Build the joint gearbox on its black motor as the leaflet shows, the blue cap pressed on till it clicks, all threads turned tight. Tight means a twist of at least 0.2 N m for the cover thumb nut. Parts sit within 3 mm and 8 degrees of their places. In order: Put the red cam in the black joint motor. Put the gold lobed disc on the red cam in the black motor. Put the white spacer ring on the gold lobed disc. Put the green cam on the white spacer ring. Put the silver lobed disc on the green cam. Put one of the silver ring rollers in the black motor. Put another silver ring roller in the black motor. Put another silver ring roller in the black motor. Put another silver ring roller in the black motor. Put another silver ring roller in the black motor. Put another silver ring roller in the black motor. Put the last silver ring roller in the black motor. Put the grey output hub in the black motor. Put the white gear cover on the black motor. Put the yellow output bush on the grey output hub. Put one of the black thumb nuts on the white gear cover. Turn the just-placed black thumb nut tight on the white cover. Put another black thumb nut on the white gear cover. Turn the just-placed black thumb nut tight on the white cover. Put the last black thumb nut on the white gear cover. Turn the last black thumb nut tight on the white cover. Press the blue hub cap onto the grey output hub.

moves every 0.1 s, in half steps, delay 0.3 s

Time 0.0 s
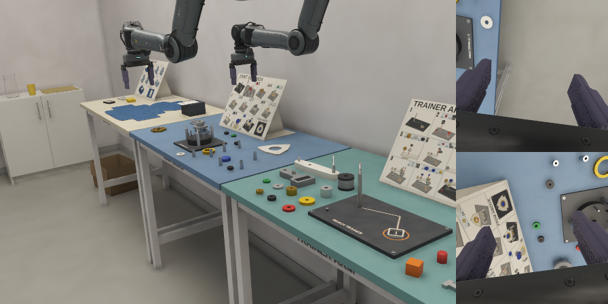C517 R511578766500600500414500449094e567531695 L405566716500600500414500449094e458524647

hold
B501500502
B502501508
B503503515
B505505523
B507506531
B509507538
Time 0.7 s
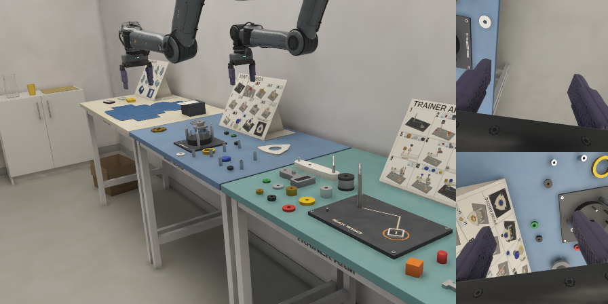C517 R508578766500600500415500448094e566531696 L403566715500600500415500448094e457524646

B511508545
B512509551
B513510556
B514512562
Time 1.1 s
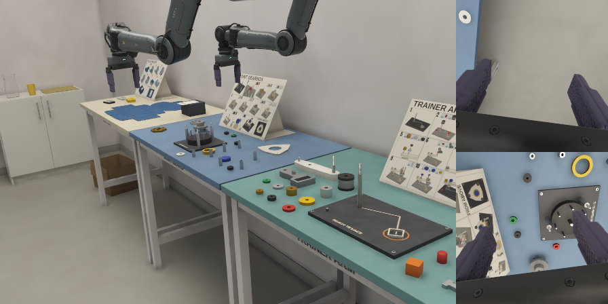C517 R490578763500600500421500439094e556531699 L391566701500600500421500439094e452524640

B515513567
B516513571
B517514574
B518515577
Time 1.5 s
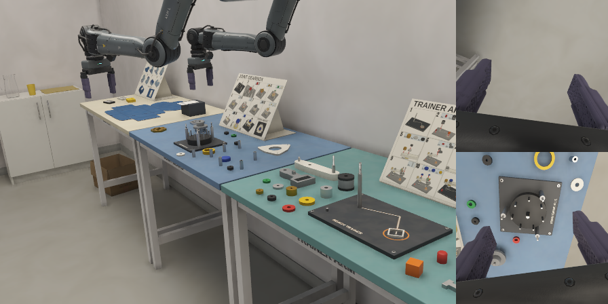C517 R464578756500600500431500428094e537531703 L375566680500600500431500427094e445524627

B518515579
B518515580
B516517581
B515518581
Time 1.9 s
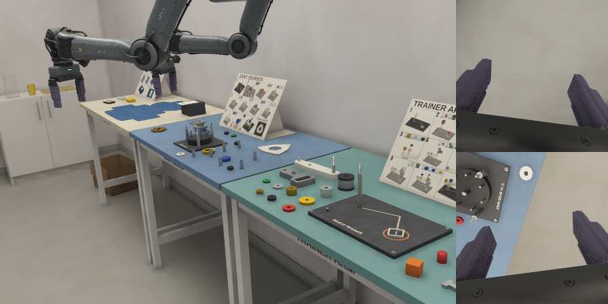C517 R423578735500600500452500412094e511531704 L357566638500600500452500412094e439524608

B515518580
B515517578
B516516577
B517514574
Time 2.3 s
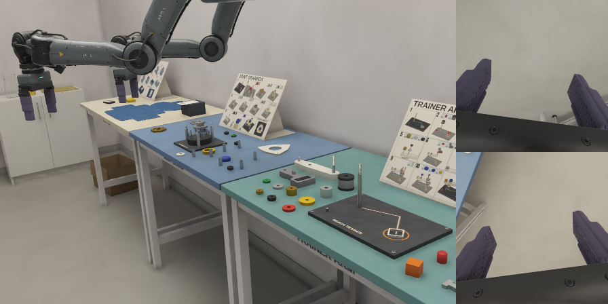C517 R391578705500600500476500403094e483531696 L351566594500600500476500403094e438524586

B516513569
B515512565
B514511560
B512510555
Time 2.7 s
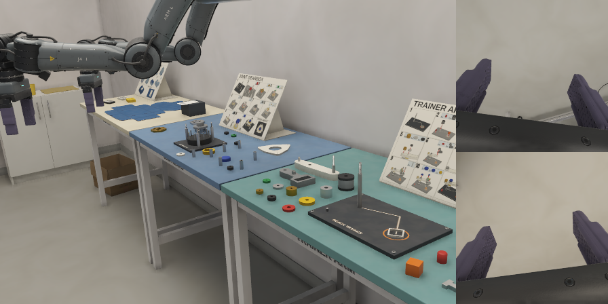C517 R368578670500600500499500400094e460531683 L355566554500600500499500400094e442524565

B511509549
B510508542
B508506535
B506505528
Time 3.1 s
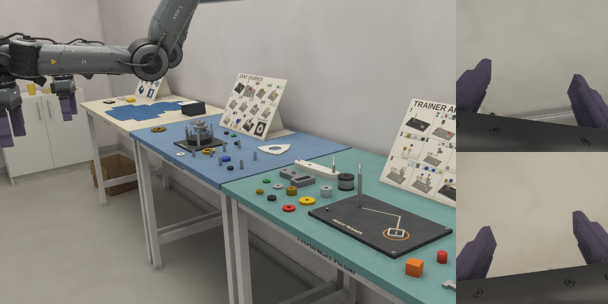C517 R356578641500600500517500401094e443531670 L364566524500600500517500401094e448524550

B505504520
B503502513
hold
hold
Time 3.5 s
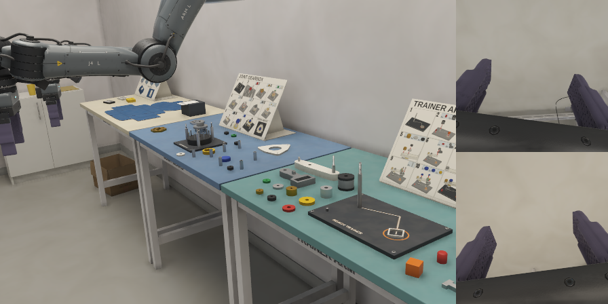C517 R352578625500600500526500403094e435531660 L371566509500600500526500403094e453524542

hold
hold
hold
hold
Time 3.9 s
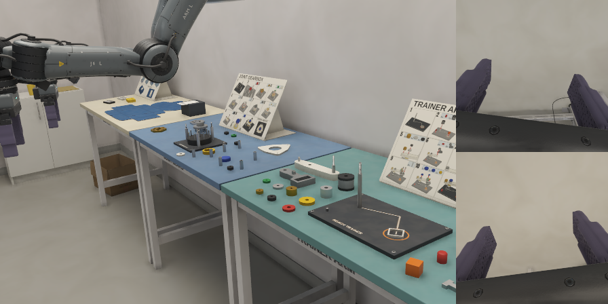C517 R351578621500600500528500404094e433531658 L373566506500600500528500404094e454524540

R500502500 L500502500
R500510500e500510500 L500510500e500510500
R500524500e500524500 L500524500e500524500
R500536500e500536500 L500536500e500536500
R500544500e500540500 L500544500e502540499
R500548500e501540502 L500550500e502542499
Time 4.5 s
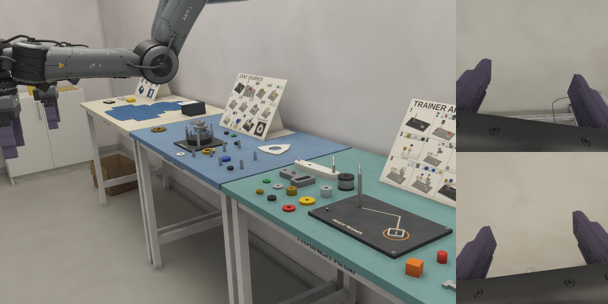C517 R351579621500600500528500404094e433532658 L373568506500600500528500404094e454525540

R500548500e501540502 L500548500e502542499
R500544500e500540500 L500542500e500542500
R500540500e500540500 L500540500e500540500
R500538500e500540500 L500540500e500540500
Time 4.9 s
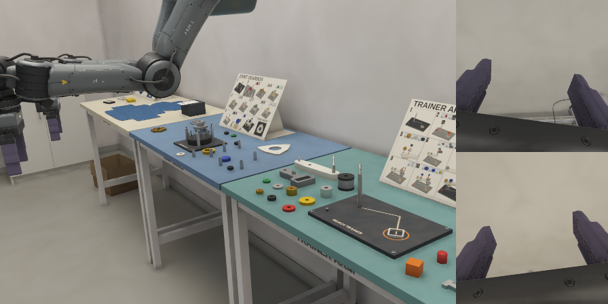C517 R351590621500600500528500404094e433541658 L373578506500600500528500404094e454533540

R500540500e500540500 L500540500e500540500
R500538500e500540500 L500536500e498540501
R500540500e500540500 L500538500e500540500
R500538500e500540500 L500540500e500540500
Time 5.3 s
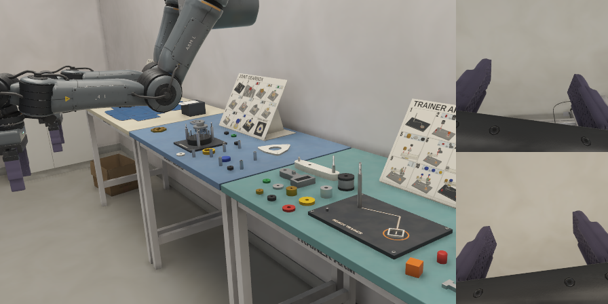C517 R351598621500600500528500404094e433550658 L373586506500600500528500404094e454543539

R500538500e500540500 L503540501e500540500
R500540500e500540500 L500540500e500540500
R500540500e500540500 L500540500e500540500
R500536500e500540500 L500536500e500540500
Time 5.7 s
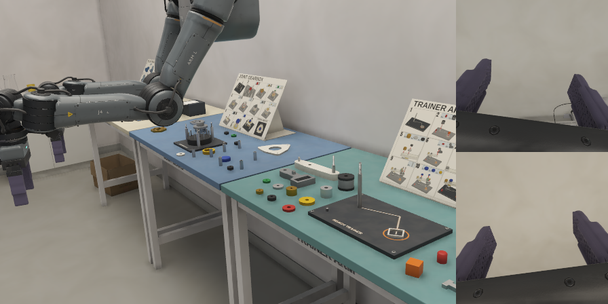C517 R351607621500600500528500404094e433559658 L373596506500600500528500404094e454552539

R500528500e499540498 L500528500e497538502
R500516500e499528498 L500516500e497526502
hold
hold
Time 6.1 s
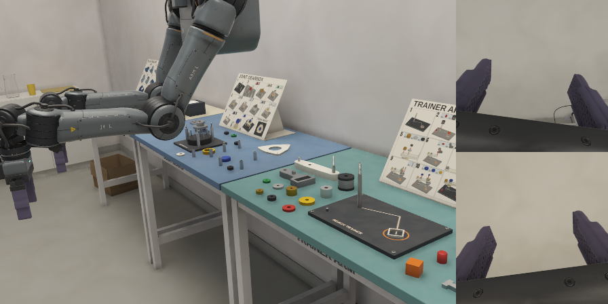C517 R351616621500600500528500404094e433567658 L373604506500600500528500404094e454560540

hold
hold
hold
hold
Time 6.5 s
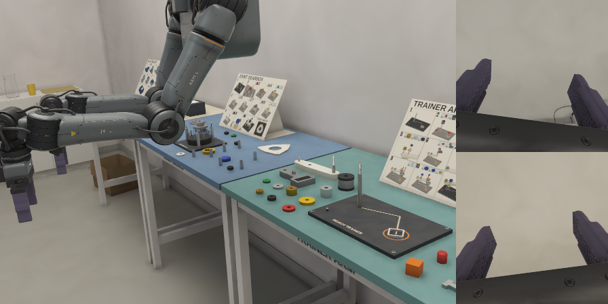C517 R351617621500600500528500404094e433571658 L373605506500600500528500404094e454564540

hold
Re502498492
hold
Re498498490
hold
Re494496487
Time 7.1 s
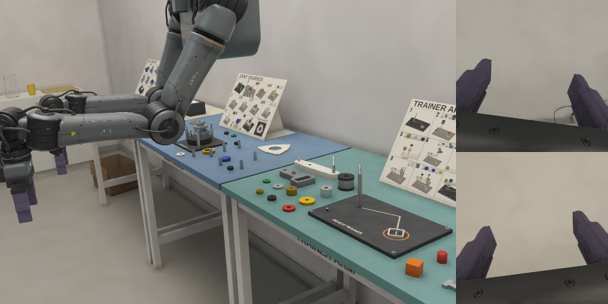C517 R351617621500600500528500404094e434571657 L373606506500600500528500404094e454564540

R500492500
R500474500
R500460500
R500454500
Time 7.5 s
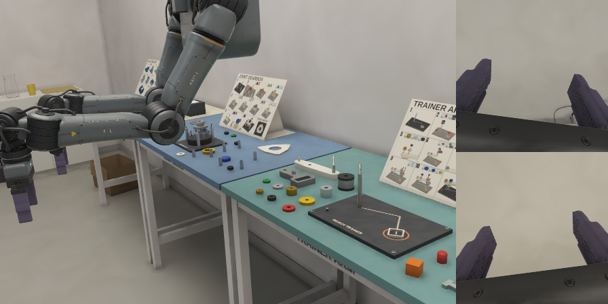C517 R351617621500600500528500404094e433570655 L373606506500600500528500404094e454564540

R500454500
R500458500e497492478
R500468500
R500484500
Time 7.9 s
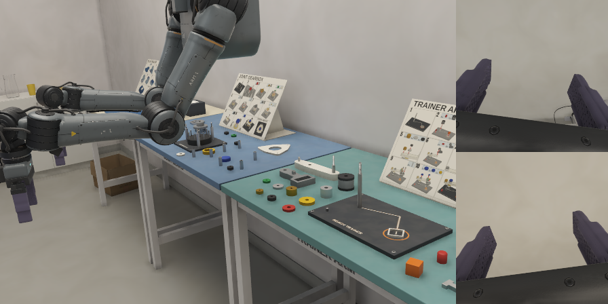C517 R351608621500600500528500404094e433569652 L373606506500600500528500404094e454564540

hold
hold
hold
hold
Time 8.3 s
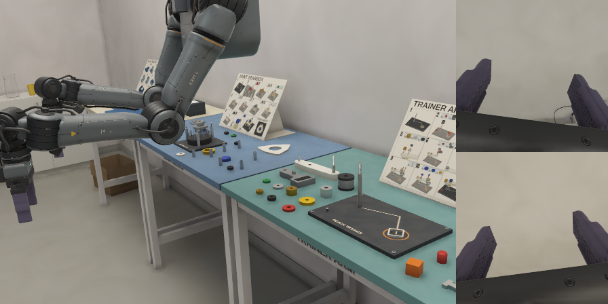C517 R351602621500600500528500404094e432568648 L373606506500600500528500404094e454564540

R496500501501500502500
R491496501502498506500
R484492501502496510500
R478490503504494512500
R472488505506492515500
R465486502506490520500
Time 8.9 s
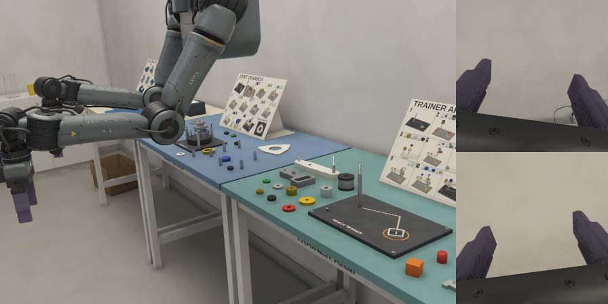C517 R350602621498600501529501404094e432568649 L373606506500600500528500404094e454564540

R464482501507486524500
R464480501508484526500
R463482499508482526500
R466484497508478526500
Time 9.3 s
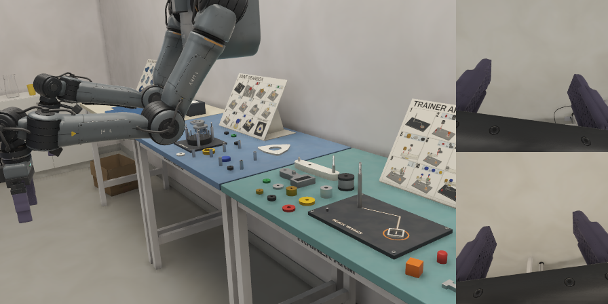C517 R344599622486599504534509406094e429568655 L373606506500600500528500404094e454564540

R472488495510474525500
R478494496512470524500
R482498498513468523500
R488504501514466520500e469476570
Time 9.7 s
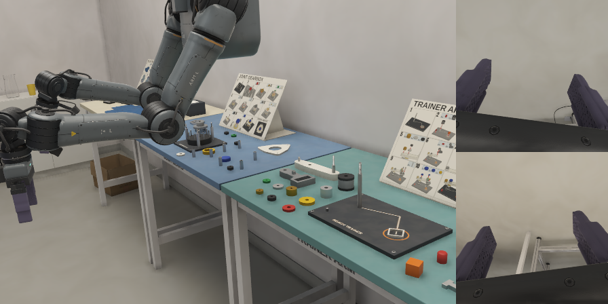C517 R337596622468594507542521412094e424568666 L373606506500600500528500404094e454564540

R496512508514464517500e468470573
R498514518516462513500e470466577
R501518529518462509500e472458578
R500518542520462508500e474450581
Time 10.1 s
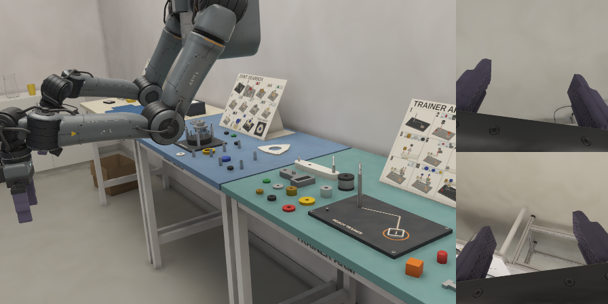C517 R332595621448585506558540429094e418564680 L373606506500600500528500404094e454564540

R500520553523462506500e478444584
R503522568526464502500e483438580
R505522581524466500500e487432580
R510524595525470497500e494428582
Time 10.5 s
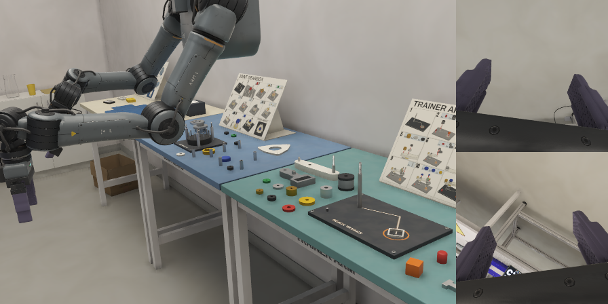C517 R332599627440580502571555455094e411554698 L373606506500600500528500404094e454564540

R519526608526472492500e501426579
R528528622525474487500e509422576
R538530632524478486500e520422574
R548528639522482482500e529422570
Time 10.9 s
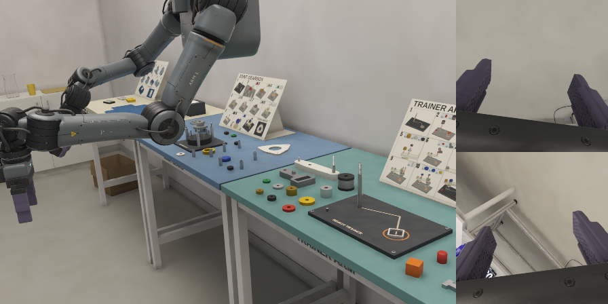C517 R333603642438579501577561483094e409539717 L373606506500600500528500404094e454564540

R560526643518486480500e537422564
R570522643517490479500e542424561
R581518641513494476500e549430553
R591514634510498476500e555434547
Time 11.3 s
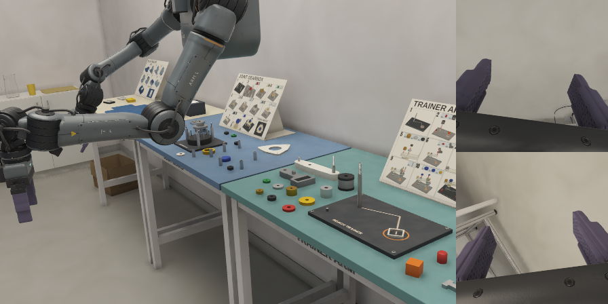C517 R342610674447585507585552511094e413522733 L373606506500600500528500404094e454564540

R598510624507500475500e558438542
R603508613503502476500
R610506602498504477500
R612504588497506478500
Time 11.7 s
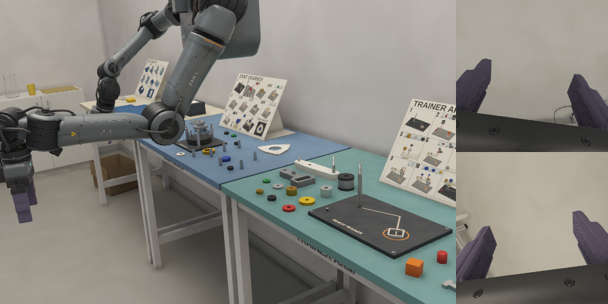C517 R357614701460591513590538520094e424506746 L373606506500600500528500404094e454564540

R500500500500500500500
hold
hold
hold
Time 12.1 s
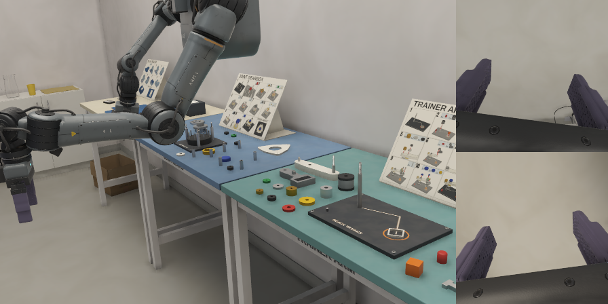C517 R384615728479597514597519518094e439494753 L373606506500600500528500404094e454564540

hold
hold
L498498497
L497498495499500503500
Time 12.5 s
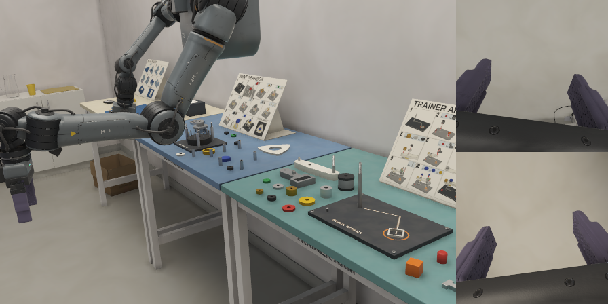C517 R378615724475596515596522519094e435496752 L373606506500600500528500404094e454564540

L492496488495500506500
L485492479492500510500
L478490472490502514500
L473484468488502518500
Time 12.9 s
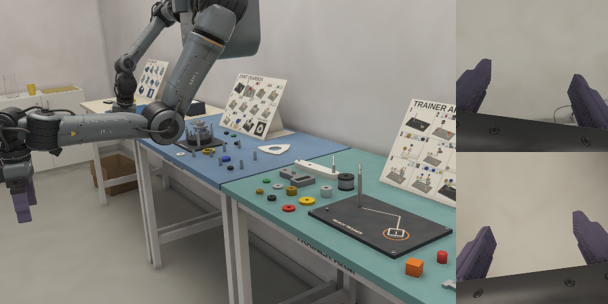C517 R378615723475596515596522519094e435496752 L373606506500600500528500404094e454564540

L469480463486504522500
L464474459484506526500e512498465
L462468459483508529500e515496458
L460464460484510530500e520494455
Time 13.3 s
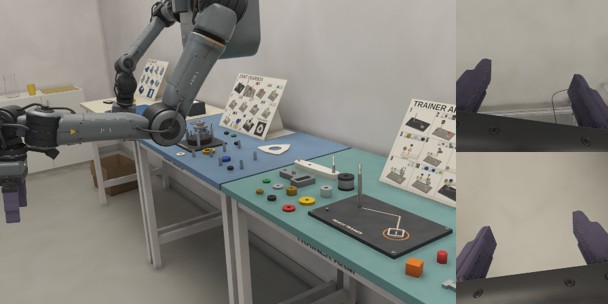C517 R378615723474596515595523519094e435497752 L368603499489599492528496404094e455564536

L460462464486514532500e525494451
L466458468487518534500e528492446
L473458472487522531500e534490440
L484460477489526527500e538486435
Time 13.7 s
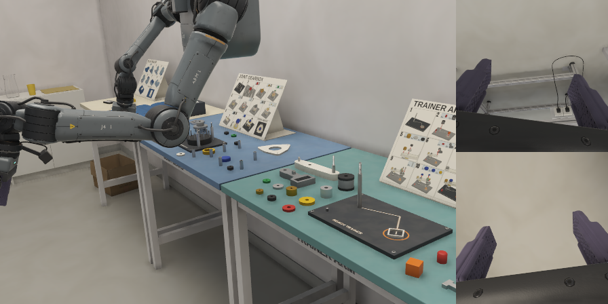C517 R378615723474596515595523519094e435496752 L360596491468593482524489403094e459563527

L498466480490530524500e545480432
L516474477491532518500e553474429
L532482473491532511500e556468427
L548490464489532505500e561462426
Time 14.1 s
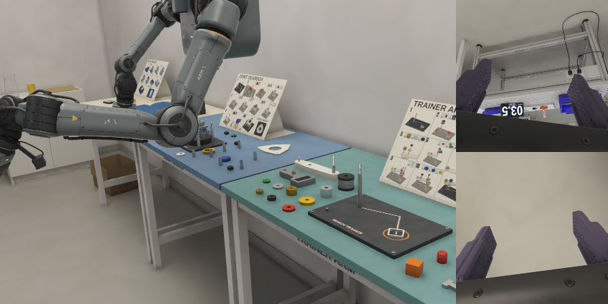C517 R378615723475596515596522519094e435497752 L354587484444581480511483402094e466560514

L561494455487532499500e565454428
L571496448485530493500e565448433
L578494444483528490500e564442438
L585492443484528487500e567434442
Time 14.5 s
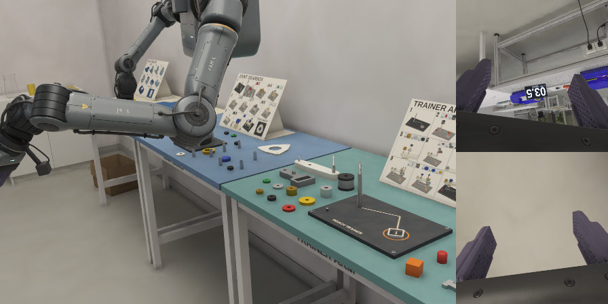C517 R378615723475596515596523519094e435497752 L360583478434574489489476404094e478554498

L586490445484526487500e563426447
L587486447484526484500e559422452
L591482452485526481500e554418458
L590480457486526480500e548412464
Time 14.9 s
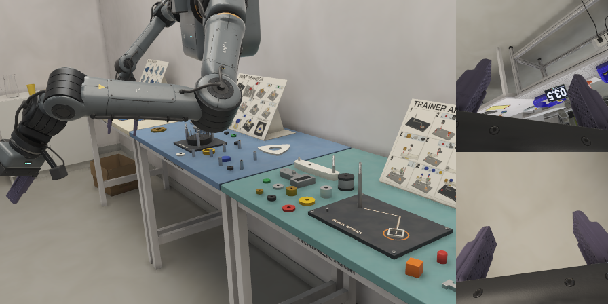C517 R378615723474596515595523519094e435496752 L377582466437577494466466412094e493541484

L589478463488524479500e541410471
L586474467490522478500e536410478
L585470472491522477500e529408482
L583468476494522477500e526410489
